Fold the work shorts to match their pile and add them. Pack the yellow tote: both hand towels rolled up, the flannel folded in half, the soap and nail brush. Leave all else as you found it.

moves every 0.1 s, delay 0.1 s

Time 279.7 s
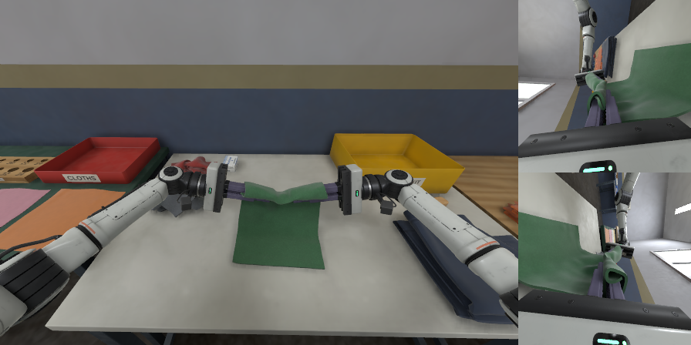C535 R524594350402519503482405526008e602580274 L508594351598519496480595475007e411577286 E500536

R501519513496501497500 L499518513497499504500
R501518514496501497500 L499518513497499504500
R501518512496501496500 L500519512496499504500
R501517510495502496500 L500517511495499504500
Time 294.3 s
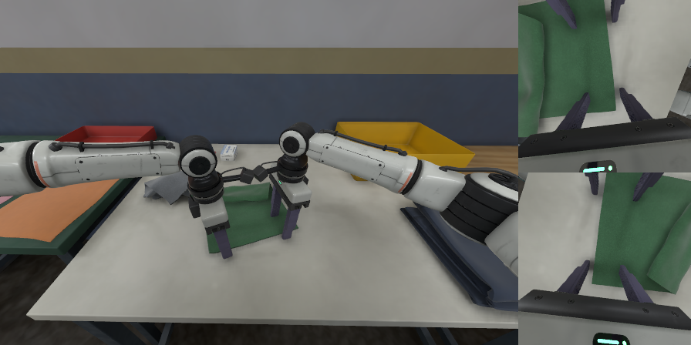C535 R515612340492600499468499595071e581550297 L477612327507600504533501406072e405534294 E500536

R501504499501500501500 L500505500501501501500
hold
R500504499500500500500 L499504501500500500500
hold
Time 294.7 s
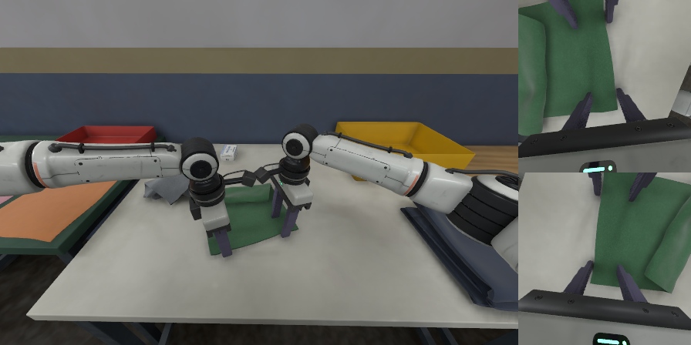C535 R515612340491600502467495594058e583550296 L478612327506600506532504405058e406533294 E500536

L499504501500500500500
R501504499499500500492 L499504501500500500493
hold
hold
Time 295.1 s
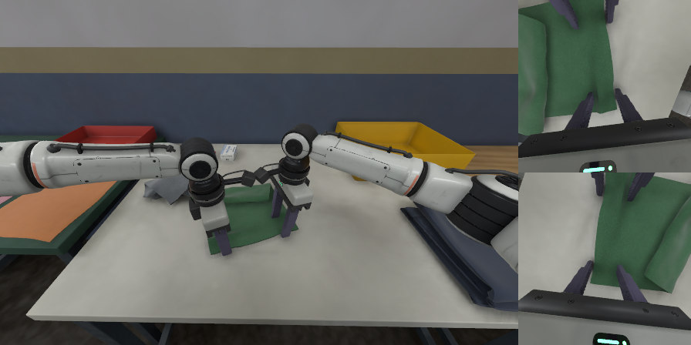C535 R515612340491600502467495594058e583550296 L478612327506600507532504405051e405533293 E500536

hold
hold
hold
R500504500499500500494 L499504500499500500493
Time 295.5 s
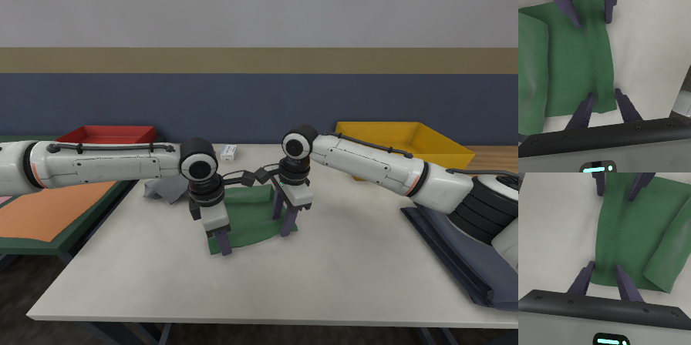C535 R515612340491600502467495594050e583550296 L478612327506600507532505406051e405533293 E500536

hold
hold
hold
hold
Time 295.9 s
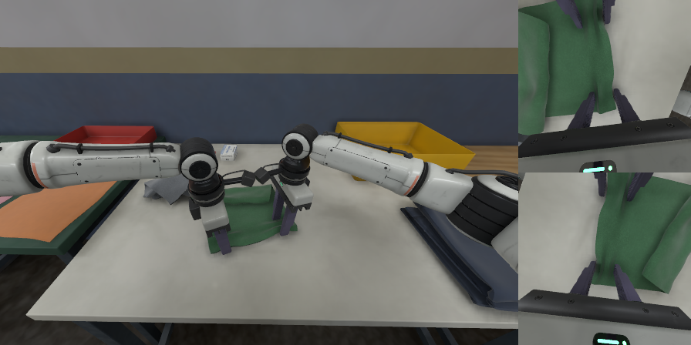C535 R515612340491600502467495594045e583550296 L478612327506600507532505406044e405533293 E500536

hold
R501504500499500500493 L499504499499500500493
hold
hold
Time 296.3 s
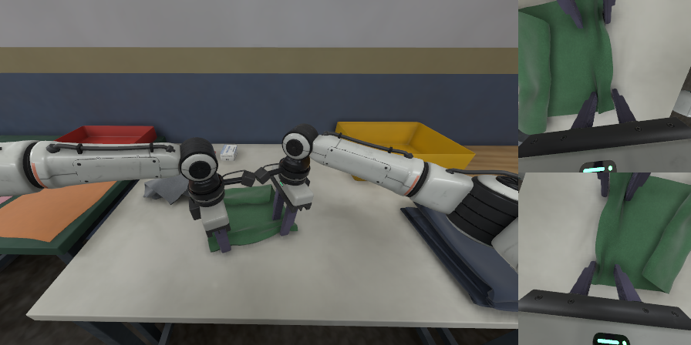C535 R515612340491600501467496594044e583550296 L478612327506600507532505406038e405533293 E500536

hold
R501504499499500499494 L499504499499500500494
hold
hold
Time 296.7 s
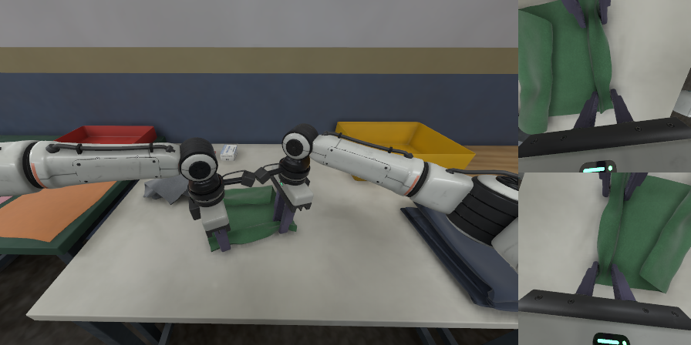C535 R515612340491600502467495594032e583550296 L477612327506600508532505406032e405533293 E500536

R501504499499501500493 L500504498498500500493
hold
hold
R501504499499500499493 L500504499499500500493
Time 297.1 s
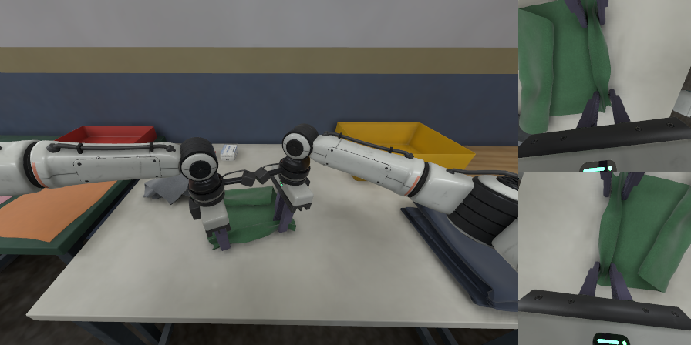C535 R515612340490600502468495595025e583550296 L477612327506600507532505405025e405533293 E500536

hold
hold
R501504499498500500494 L500504498499500499493
hold
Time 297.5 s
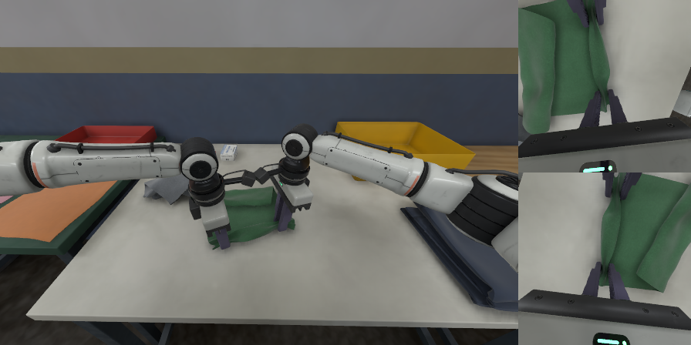C535 R515612340491600502468495594013e583550296 L478612327506600508532505406013e406533293 E500536

hold
hold
R501504498499500499495 L499505498498500500495
hold
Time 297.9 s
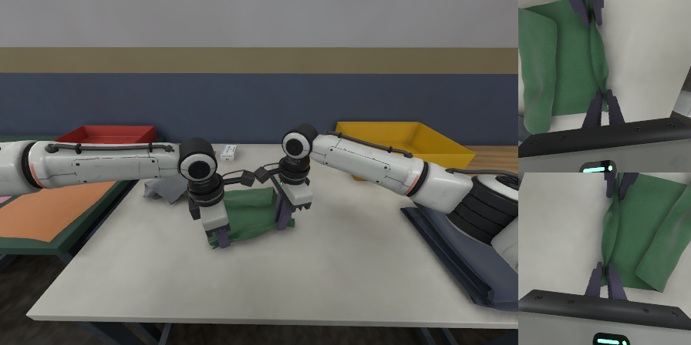C535 R515612340491600502468495594009e583550296 L478612327506600508532505406010e405533293 E500536

R501504499
R501504499499500500500
L499505499499500500495
L499505499499500500495
hold
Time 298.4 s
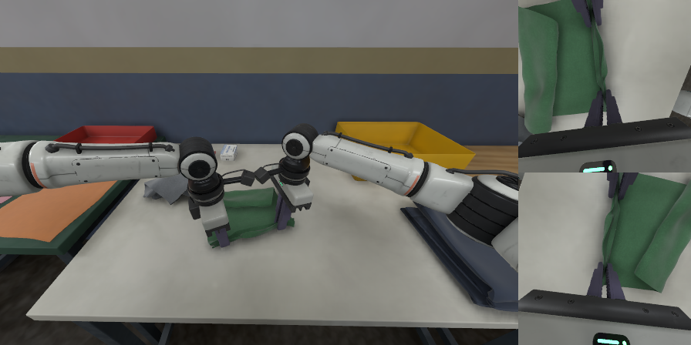C535 R515612340491600502467495594009e583550296 L477612327506600507532505406008e405533293 E500536

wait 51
R501497499 L499498498
R501491499e501492501 L499491498500500501500e501492500
R500486500501500500500 L500486499e501489499
R501484500 L500484499
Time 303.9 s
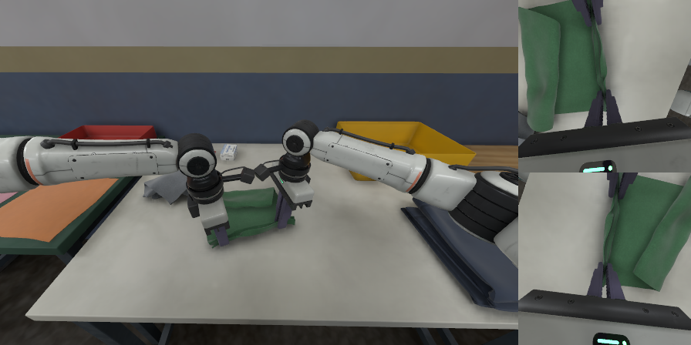C535 R515609340491600502467495594008e583549296 L477609327506600507533505406008e405532293 E500536

R501484500 L500484500501500500500
R501482500501501500500 L500483501
R501473498504502501500 L500473500504502502500
R503462496506503502500 L501463500506503502500
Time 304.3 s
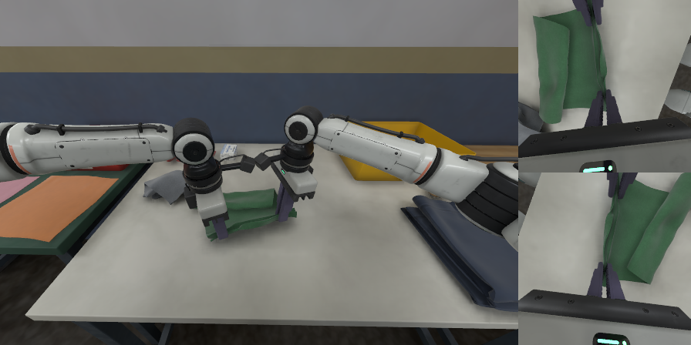C535 R516601340490599504468493595008e584545296 L477601327506599509532507406008e405528292 E500536

R504458494507503502500 L501458499507504503500e500475494
R503458495507504502500 L501457499507504503500
R503458495507504502500 L501457500508504503500
R503458494507504502500e510478494 L501458500508504502500
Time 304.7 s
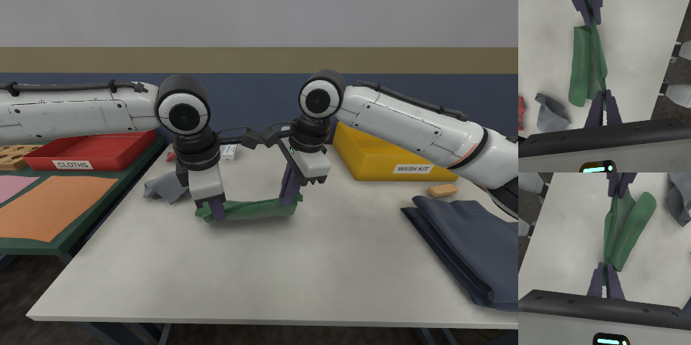C535 R517583337488598516474482595008e589538294 L478583326503598520527518405008e405519290 E500536

R503457494507504502500 L501458500507504502500
R504458494507504502500 L501458499507504502500e502477491
R504460489508505502500 L502460495508505502500
R504463483509505501500 L502463490509506502500
